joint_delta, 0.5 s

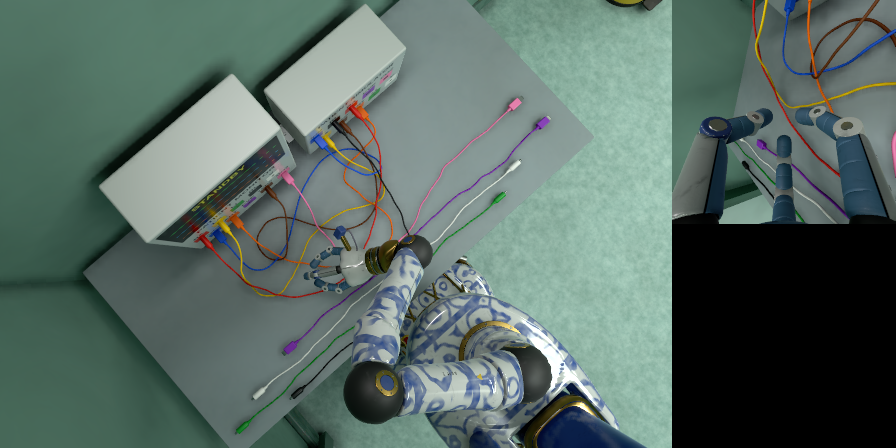R joints -54 58 -63 138 123 97 32, 467 182 99, 41 75 -52, -24 -46 -86, 30, tips 0 -23 147, 20 11 147, -20 12 147. Torso joints 564. Base. Camera 454 125 1274, 6 -5 -100, -66 -75 0

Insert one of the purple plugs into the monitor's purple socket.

R404490524464408481450501t500500500i500500500m499500500 T499 B500500500
